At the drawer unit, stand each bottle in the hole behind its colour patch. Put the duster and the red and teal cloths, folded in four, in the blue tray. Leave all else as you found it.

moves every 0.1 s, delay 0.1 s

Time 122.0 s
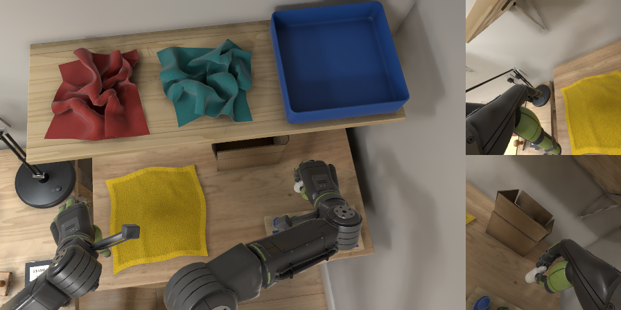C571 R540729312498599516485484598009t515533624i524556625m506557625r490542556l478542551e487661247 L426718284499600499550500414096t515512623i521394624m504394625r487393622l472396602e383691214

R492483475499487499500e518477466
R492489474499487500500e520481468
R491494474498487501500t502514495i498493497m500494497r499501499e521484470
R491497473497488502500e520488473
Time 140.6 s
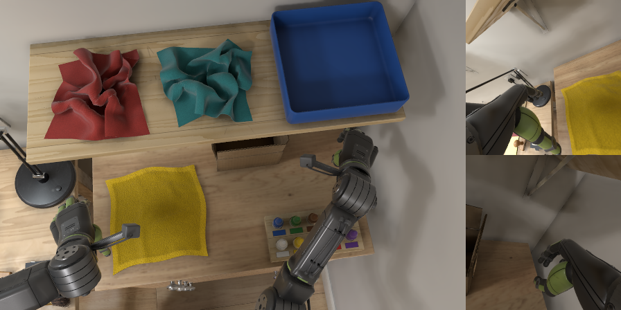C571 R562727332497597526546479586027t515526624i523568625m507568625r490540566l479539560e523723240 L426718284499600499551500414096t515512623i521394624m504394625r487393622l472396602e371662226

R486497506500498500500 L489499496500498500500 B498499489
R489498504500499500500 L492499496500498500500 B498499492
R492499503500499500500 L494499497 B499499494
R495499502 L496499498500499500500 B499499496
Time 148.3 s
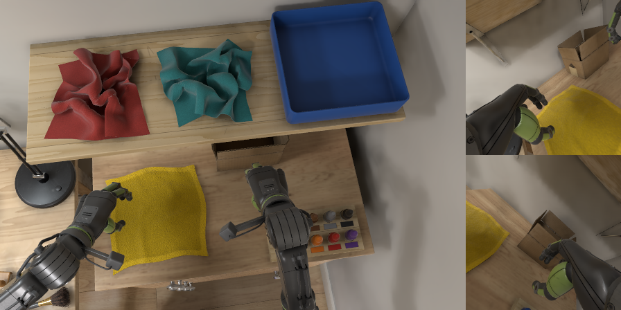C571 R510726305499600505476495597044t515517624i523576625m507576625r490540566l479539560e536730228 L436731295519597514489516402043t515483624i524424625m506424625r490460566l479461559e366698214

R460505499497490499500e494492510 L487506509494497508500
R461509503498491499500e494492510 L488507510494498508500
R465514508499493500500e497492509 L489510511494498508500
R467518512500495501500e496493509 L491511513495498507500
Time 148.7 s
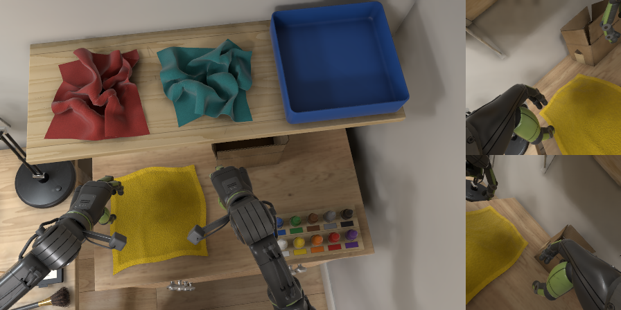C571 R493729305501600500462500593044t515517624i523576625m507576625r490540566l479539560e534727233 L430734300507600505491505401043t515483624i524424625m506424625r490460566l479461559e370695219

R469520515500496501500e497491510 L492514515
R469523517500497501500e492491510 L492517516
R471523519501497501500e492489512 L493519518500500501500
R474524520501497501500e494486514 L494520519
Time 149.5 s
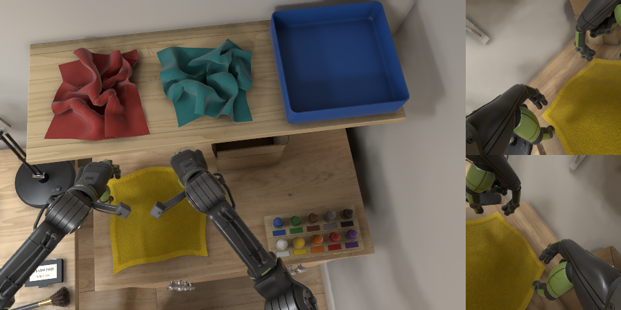C571 R470749321500600499454501589044t515517624i523576625m507576625r490540566l479539560e529717242 L424750314500600499492499400043t515483624i524424625m506424625r490460566l479461559e380697225

R500514503501500500500 L500511499
R501509500 L500506499
hold
L501500499
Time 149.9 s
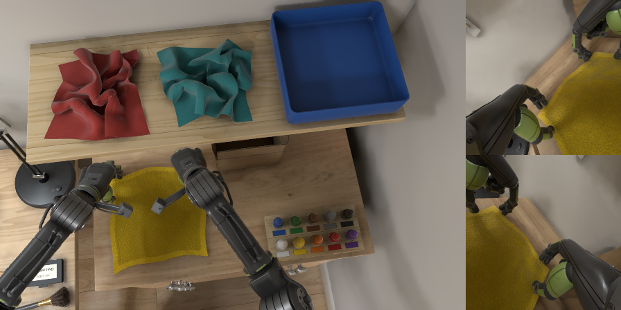C571 R470756323500600500454500589044t515517624i523576625m507576625r490540566l479539560e527718242 L423756315500600500492500400043t515483624i524424625m506424625r490460566l479461559e381699225

R500499499
hold
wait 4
R502499499
hold
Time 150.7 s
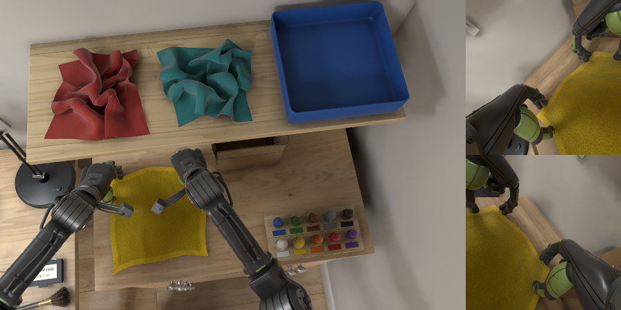C571 R469756323500600500454500589044t515517624i523576625m507576625r490540566l479539560e527718242 L424756315500600500492500400043t515483624i524424625m506424625r490460566l479461559e382700225

hold
hold
R501499498 L500500497
R501501496 L501501494
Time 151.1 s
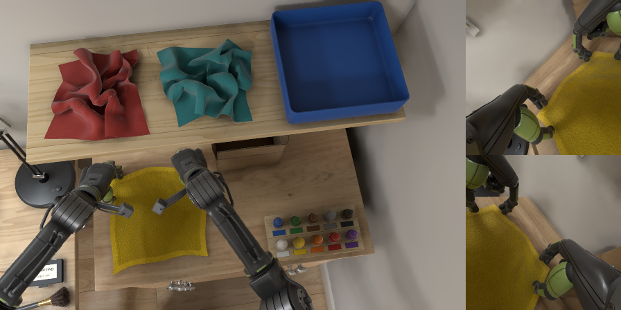C571 R470756323500600500454500589044t515517624i523576625m507576625r490540566l479539560e527718242 L424756315500600500492500400043t515483624i524424625m506424625r490460566l479461559e382700225

R501503496 L502503493
R500503498 L501503496
R500502499 L501502498
R500502499 L501502499
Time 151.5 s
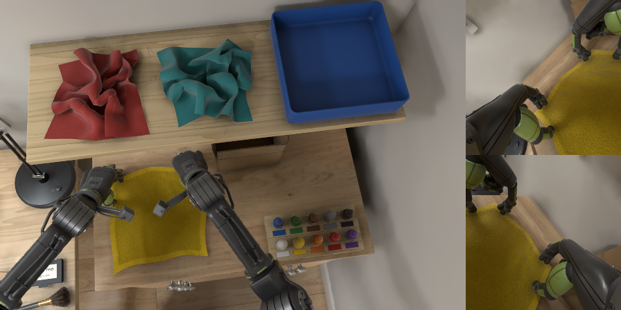C571 R470758323500600500454500589044t515517624i523576625m507576625r490540566l479539560e527719241 L424758313500600500492500400043t515483624i524424625m506424625r490460566l479461559e381701224

R501502499 L501503499
R501503499 L500503499
L500504499m501499500
Rm500501500
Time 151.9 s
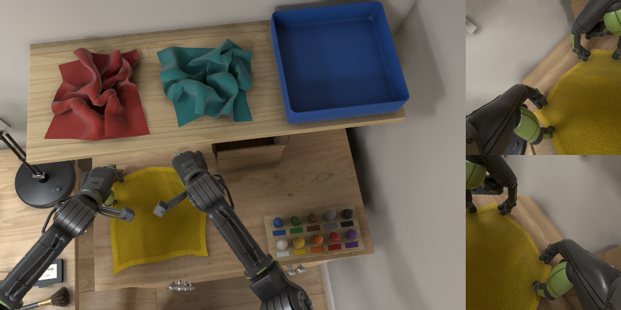C571 R470758323500600500454500589044t515517624i523576625m507576625r490540566l479539560e527719241 L424758313500600500492500400044t515483624i524424625m506424625r490460566l479461559e381701224

R500503499t501500501 Li500499500
R500504499
Rm499501501 Lm500499500
Rt501501500i501501500
hold
Rm500502500 Lm500499501
Li500499501
Lt501499500m500498501
Rt502501500
Rt501506500i500496500m500496500 Lt500495500i500506500m500505500
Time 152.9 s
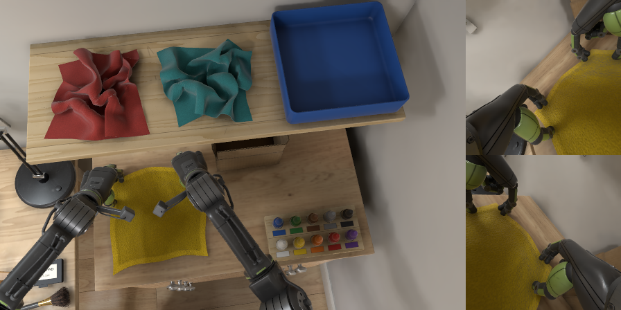C571 R470758323500600500454500589044t514517624i524576625m506576625r490540566l479539560e527719241 L424758313500600500492500400044t515483624i523424626m507424625r490460566l479461559e382701224

R501503499t501505500 L500503498
Ri500496500m500496500 Lt500495500i500507500m500505500
Rt500505500i500496500m500496500 Lt500495500i500507500m500505500
Ri500496500m500496500 Li500507500m500505500
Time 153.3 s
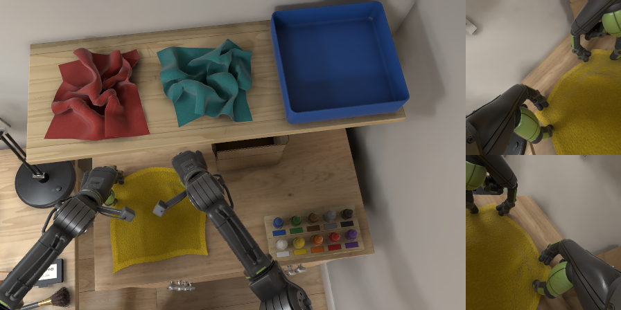C571 R470758323500600500454500589038t515519625i524572625m506573625r490540566l479539560e527719241 L424758313500600500492500400035t515480624i524430626m507429625r490460566l479461559e381701224

Rt500505500i500496500m500496500 Lt501495500i500508499m500505500
Rt500506499i500496500m500496500 Lt501494500i500508499m500505500
Ri500496500m500496500 L499504499i500507500m500505500
Rt501506500i500495500m500496500 Lt500494500i500506500m500505500
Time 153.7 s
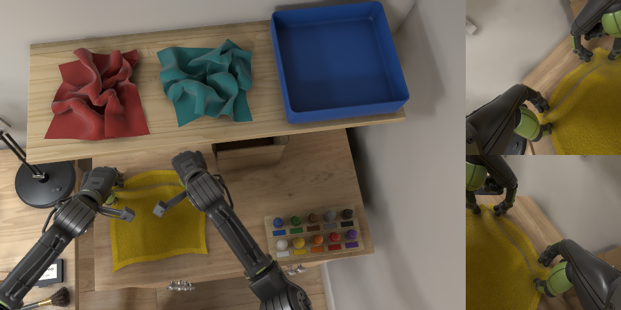C571 R470758323500600500454500589029t514524624i524568625m506568625r490540566l479539560e527719241 L424758313500600500492500400024t515476625i524438626m507436625r490460566l479461559e381701224

Ri500495500m500496500 Lt500493500i500507500m500505500
R502504498t500504500i500495500m500496500 Lt500493500i499508499m500505500
Rt500505500i500495500m500496500 Lt500493499i499508499m500505500
Rt500506500i500494500m500495500 L499504498t500492500i499508499m500505500
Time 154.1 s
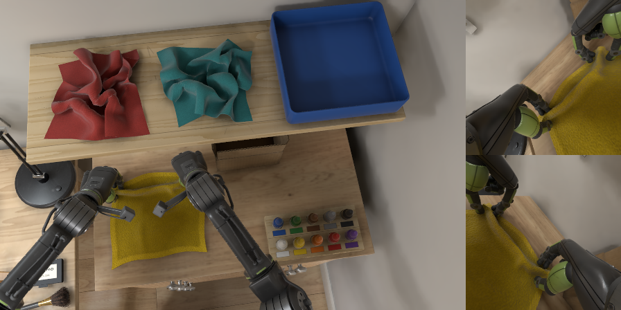C571 R470758323500600500454499589020t514527625i524563626m506563625r490540566l479539560e527719241 L424758313500600500492500400012t515470625i524445626m507442625r490460566l479461559e382701224

R502504499i499494500m500495500 Li500507499m500505500
Rt501506499i499493499m500495500 Lt500493500m500506500
R502504499t501506499i499493499m500495500 Lt500497499m500506500
Rt501506500i500493499m500495500 L499504498m499507499
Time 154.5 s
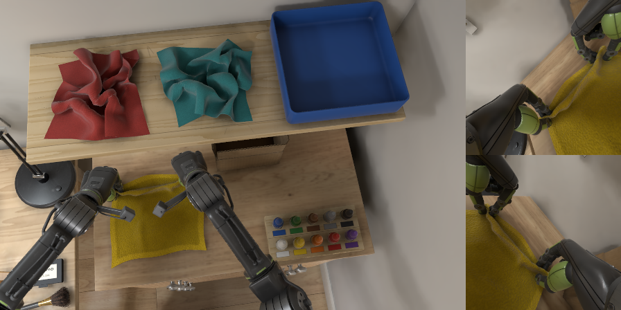C571 R470758323500600500454499589009t515533624i524557626m506557625r490540566l479539560e527719241 L424758313500600500492500400003t515467626i525451625m507447626r490460566l479461559e382701224

Ri500494500m500495500 Lt501487496i498505498m499505497
Rt500505500i499494499m500495500 Lt502475492i496510496m499509494r500500497l500500498
Rt500507499i499493498m500494499 Lt504465486i494514494m498513492
Rt500503499i499497499m500493499 Lt504463484i494515493m498514491r500500497l500500497
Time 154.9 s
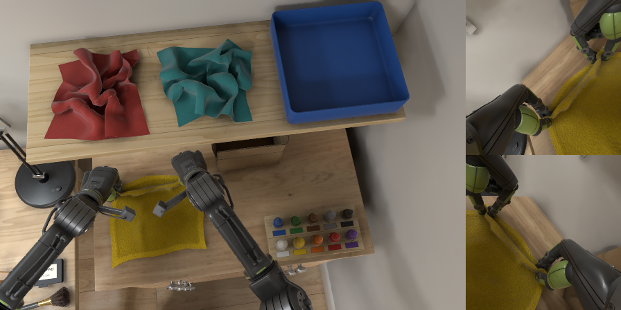C571 R469758323500600501454499589003t515535625i525552626m507553626r490540566l479539560e527719241 L424758313500600500492500400001t515466625i524452625m507449626r490460564l479460558e382701224

Rt501509497i498494498m499495498 Lt504464484r500500497
Rt502521493i496489496m498491495r500500498l500500498 Li492514493r500500497l501499498
R503504498t503532487i495484494m498486492r500500497 Lr500500497l501499498
Rt504534485i495483493m498485491l501500497 Lr500500497l500499498
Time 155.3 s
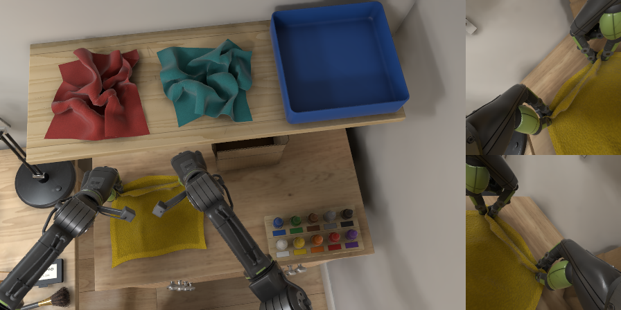C571 R469758323500600501454499589001t515535625i524551626m506552626r490540565l479539559e527719241 L424758313500600500492500400000t515465625i526452625m506450625r490460561l479460555e382701224

R503504499r500500497 Ll500500498
Rr500500497l501501497 Lr500499497l500500498
R503504499t504534485i497483493 Ll500499498
Rr499500497l500500498
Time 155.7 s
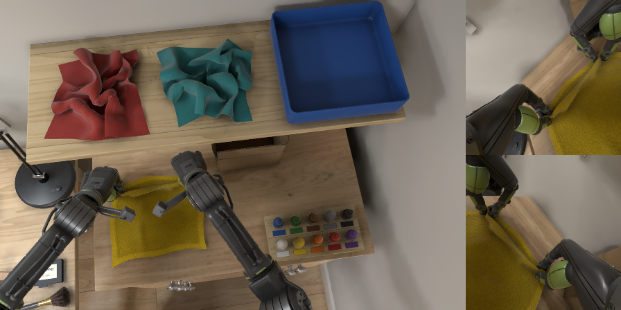C571 R469758323500600500454499589000t515536625i522550626m508551626r491540561l479540555e527719241 L424758313500600500492500400000t515465625i526452625m506450625r490459558l479459552e382701224

Rl500500498 Lr500499499l500499499
Rr500501497l500500498
Rl500501498 Lr499498499
hold
Rr499501499l500501499
Rl500501499
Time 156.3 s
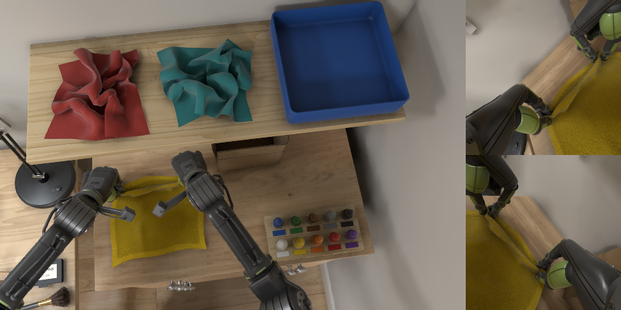C571 R469758323500600500454499589000t515536625i523550626m508552626r490541557l478541552e527719241 L424758313500600500492500400000t515465625i526452625m506450625r490457556l478458551e382701224

Rr500501499
Rr500502499
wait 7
R502502498 L498502498
R503500497 L499499497
R503495496 L499495496
R503490494 L499490494
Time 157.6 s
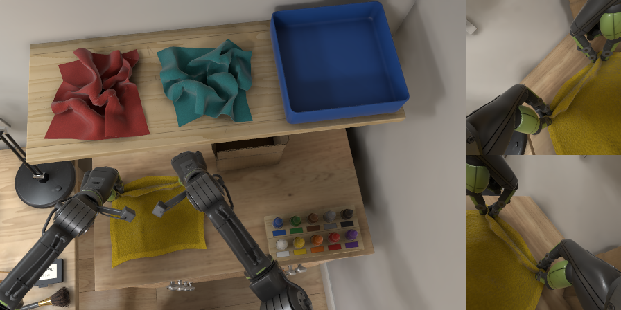C571 R470758322500600500454500589000t515536625i523550626m508552626r490543556l478542551e527719241 L425758313500600500492500400000t515465625i526451625m506449625r490457556l478458551e381701224

R503486492501500500500 L500485492501500500500
R503484490502500500500 L501483490503500500500
R503484487504500500500 L501484487505500501500
R504485485506500501500 L501486484506500501500
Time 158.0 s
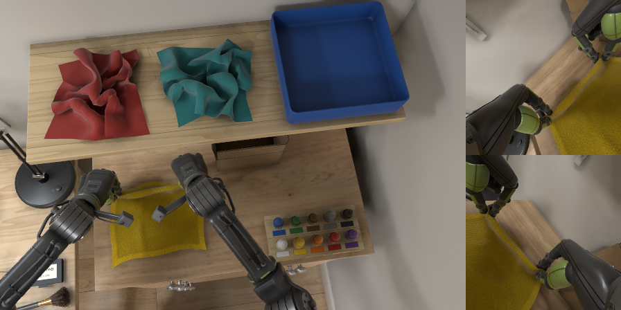C571 R470752319500600502454498589000t515536625i523550626m508552626r490543556l478542551e530720240 L425752310500600503492503400000t515465625i526451625m506449625r490457556l478458551e378700223

R504487484507500501500 L501486484506500501500
R504487485507500501500 L502486484507499501500
R504487484507500501500 L502487484507499501500
R504487484507500500500 L502488484507500501500
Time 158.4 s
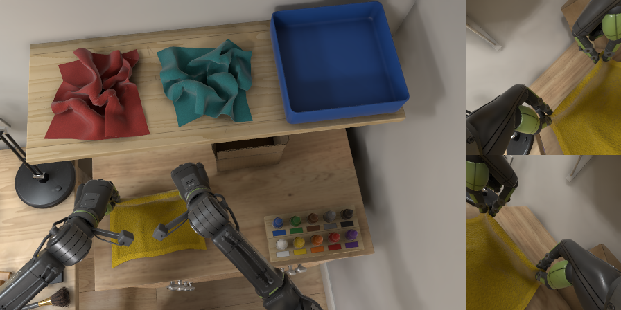C571 R471747313498599513454488588000t515536625i523551626m508552626r490543556l478542551e535724235 L426747303498599513493513401000t515464625i526451625m506449625r490457556l478458551e372701218

R504488485506500500500 L502487485506500501500
R504489486506500501500 L501488486506500501500
R504490489505500501500 L501491488505500501500
R503492491504500500500 L501493490504500501500e494498496
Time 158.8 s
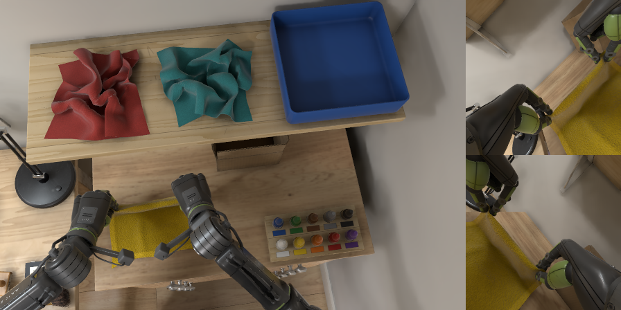C571 R472742307497598522454479586000t515536625i523551626m508552626r490543556l478542551e539727231 L427742298497597522493522403000t515464625i526451625m506449625r490457556l478458551e368702213

R502495494 L500495493
R502496496502500500500 L500496496501500500500
hold
hold
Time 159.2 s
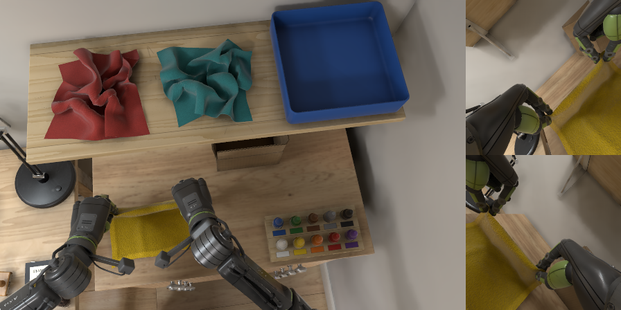C571 R473740305497597525454476586000t515536625i523551626m508552626r490543556l478542551e541729229 L427740296497597525493525403000t515464625i526451625m506449625r490457556l478458551e366702212

hold
R502500498 L500500498501500501500
R502501496501500500500 L500501496502500501500
R502502493503500500500 L500502493503500501500
R503503491504500500500 L501503491503500501500
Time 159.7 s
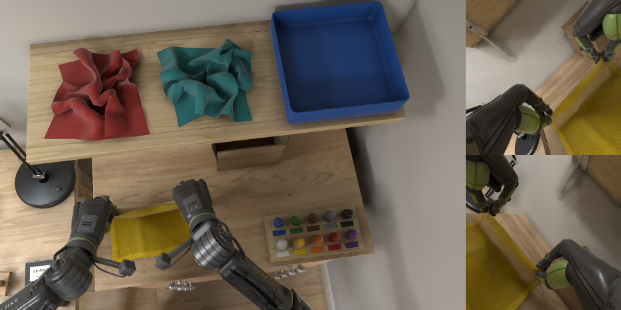C571 R473740304497597526454475585000t515536625i523551626m508552626r490543556l478542551e542729228 L427740295496596527492526404000t515464625i526451625m506449625r490457556l478458551e366702211

R504505489504500500500 L501505489504500501500
R504506487505500501500 L502506487505501501500
R503507485506500501500 L502507485506501501500
R503507485506500501500 L502508485506500501500
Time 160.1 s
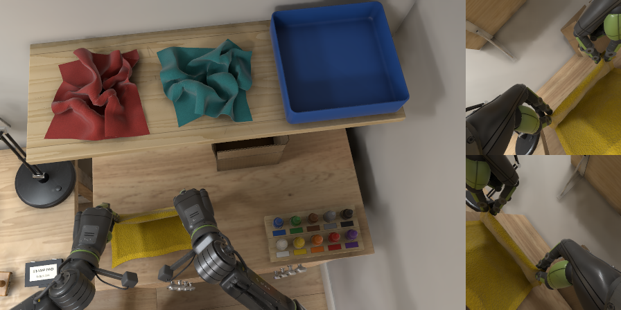C571 R474742300496595532454470584000t515536625i523551626m508552626r490543556l478542551e544732223 L428742291496594532492532406000t515464625i526451625m506449625r490457556l478458551e365705207

R503508485506500500500 L502509485506500502500
R503510486506500500500m496484491 L502510486506500502500
R503511487506500501500 L502511487505500501500
R503512487505500501500 L502513487505500501500
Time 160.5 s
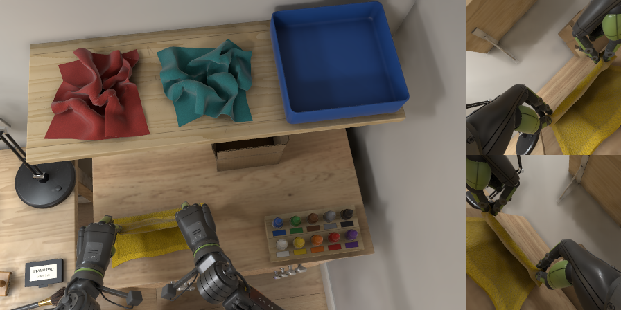C571 R475746294495592540455462581000t515536625i523551626m508552626r490543556l478542551e548736214 L429746285494591541491540409000t515464625i526451625m506449625r490457556l478458551e364710202

R503512488505500500500 L502513488505500501500
R503512490504500500500 L501512489504500501500
R502510492503500501500 L501511491503500501500
R502508493503500500500 L501509493503500501500e500503495
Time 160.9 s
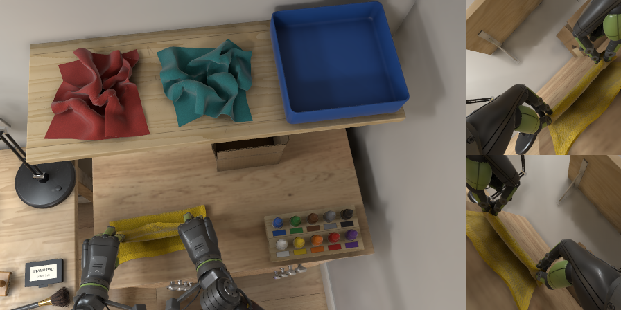C571 R475751289494589546455456578000t515536625i523551626m508552626r490543556l478542551e550739206 L430751280493588547490546412000t515464625i526451625m506449625r490457556l478458551e364715196

R502506495503500500500 L500506495
R501504497 L500503497501500500500
hold
hold
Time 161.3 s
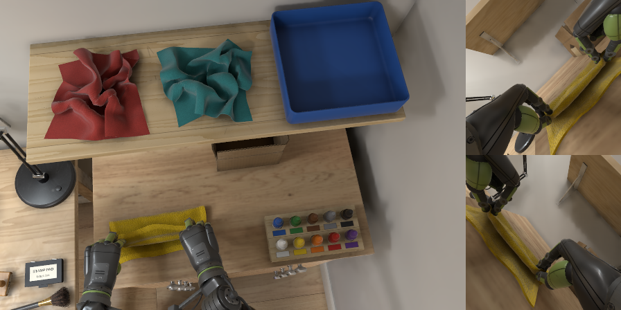C571 R476754288493587549455453576000t515537625i523551626m508552626r490543556l478542551e551740202 L430754278493587550490549413000t515463625i526451625m506449625r490457556l478458551e364716195

hold
Rt503528487i497487494m498488492r500500501 Lt503471487i494512494m499511493r500500501
Rt501509495i501505500m499503497r500499502l501498502 Lt501491495i498498499m500495498r500502503l500500502
Rt500485500i501521500m499519500r500499505l500499504 Lt500515500i499478502m500479501r500502505l501503505
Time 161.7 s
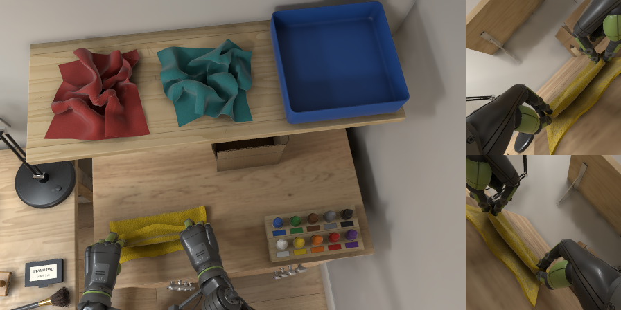C571 R476754288493587549455453576000t516537625i524552626m509553626r490543556l478542551e551740201 L430754278493587550490549413000t516463625i527450626m506448625r490457556l478458551e364716195

R501499499t499476501i500525500m497523500r500498505l500499505 Lt499524500i499473500m500476500r500502508l501503507
Rt499475501i499518499m498521500l500499504 Lt499525500i498479499m500479500
Rt500488500i499511499r500500502l500500502 Lt500512499i497488498r500500504l500500504
Rt500497499i500504499m500504500r500500502l500500502 Lt500503500i498496500m500496500r500500502
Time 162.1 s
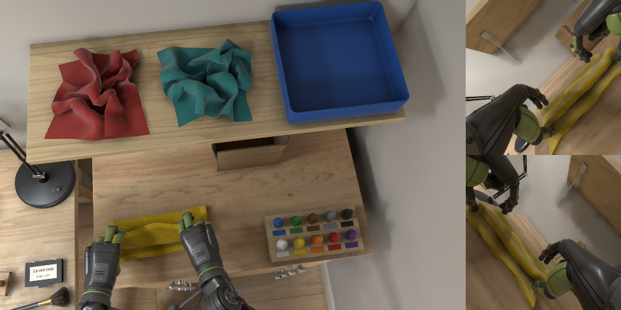C571 R476754288494587549455453576046t515515625i524576626m506578625r490541562l478540557e551740201 L430754278493587550490549413047t515485624i525423626m506422625r490460565l479461558e364716195

Ri500502500r500500502
Rr500500502
Rr500500502l501500501
hold
Rr500499501
Rr500499501l500499501
R500498499 L500498499
R500497499 L500497499
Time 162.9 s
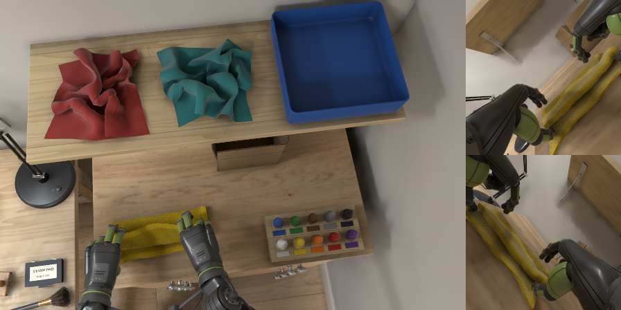C571 R476754287494587549455453576050t515515624i524579625m507580625r490540566l479539559e551740201 L430754278493587550490549413050t515486624i523421626m506420625r490460566l478461560e364716195

R500496499 L500497500
R501496499 L500496500
R501496499 L500496499
L500496499
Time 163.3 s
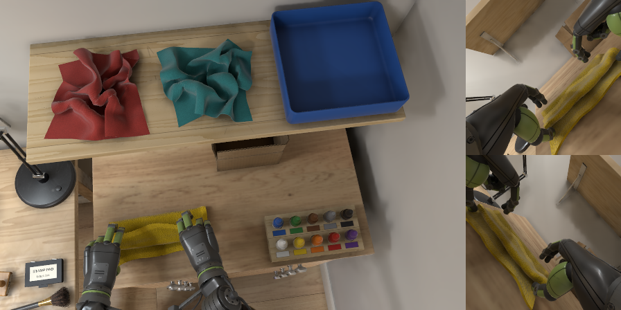C571 R476753287494587549455453576050t515514624i524579625m507580625r490540566l479539560e551740202 L430753279493587549490549413050t515486624i523421626m506420625r490460566l478461560e364716195

R500497500 L501497499
R500497500
L500498499
hold
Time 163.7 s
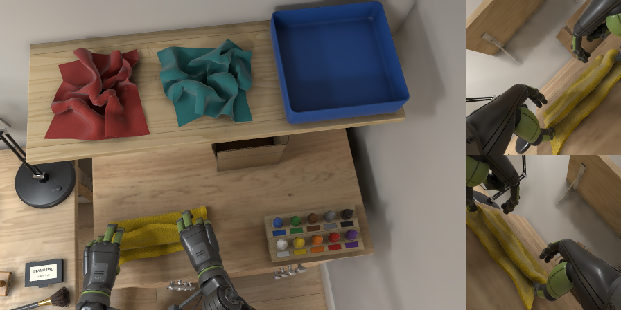C571 R476752288494587549455453576050t515514624i524579625m507580625r490540566l479539560e551740202 L430753278493587550490549413050t515486624i523421626m506420625r490460566l478461560e364715195

hold
hold
R500499499499500500500 L501499500499501500500
R499499499497499499500 L501499500498502500500
R499498500495499499500 L501498501495502500500
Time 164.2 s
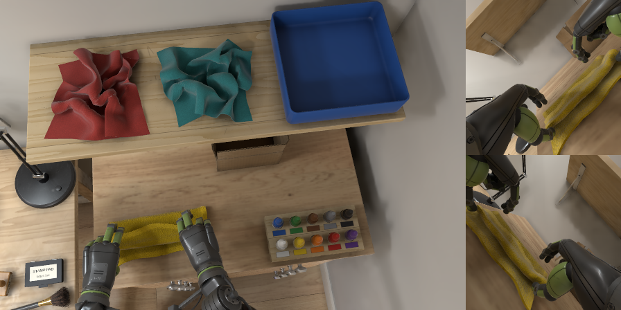C571 R476752288494587549455454577050t515514624i524579625m507580625r490540566l479539560e551740202 L430752279493587549490548413050t515486624i523421626m506420625r490460566l478461560e364715195

R498498500494499499500 L502498501493503500500
R497497500492498499500 L503497502492504500500
R497498500490498498500 L502497502490505500500
R497497500489498498500 L502497502489505500500
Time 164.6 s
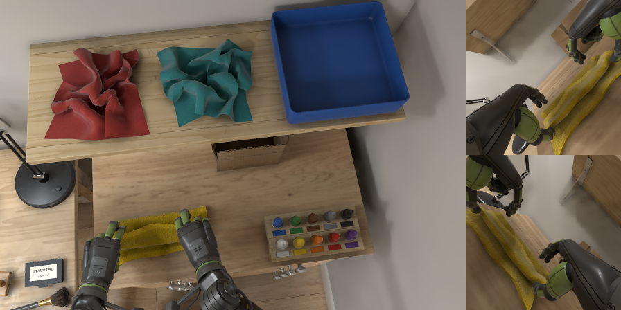C571 R475752288494591540453462580050t515514624i524579625m507580625r490540566l479539560e550738207 L431752279495591541486540409050t515486624i523421626m506420625r490460566l478461560e363712198

R496497500488498498500e495492523 L503497502488506500500
R496497501488498498500 L503497502488506500500
R496497501488498498500 L503497503488505500500
R496497501488498498500 L503497503489505500500
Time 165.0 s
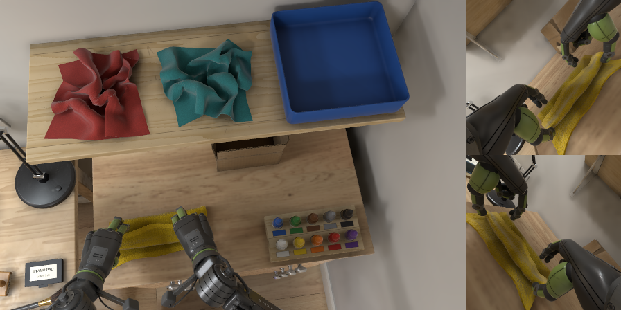C571 R473752287496597524449478583050t515514624i524579625m507580625r490540566l479539560e548735216 L431752280498597525478524405050t515486624i523421626m506420625r490460566l478461560e362706203

R496498500489498498500 L503497502489505500500
R496501500490498498500 L503500502489505500500
R496505499490499498500 L503504501489504499500
R497508498491500499500 L503507499491502499500
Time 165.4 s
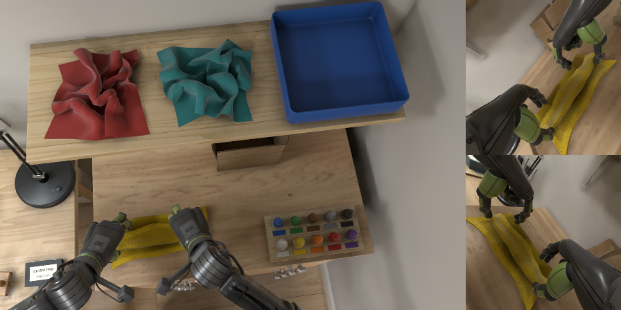C571 R471752287499600507447494584050t515514624i524579625m507580625r490540566l479539560e544732223 L433752281499600508471507405050t515486624i523421626m506420625r490460566l478461560e363701209

R497509498493500499500 L503509498493500499500
R499507498495500499500 L502507499495500500500
R499503498 L502504499497500500500e502497504
R500501499499500500500
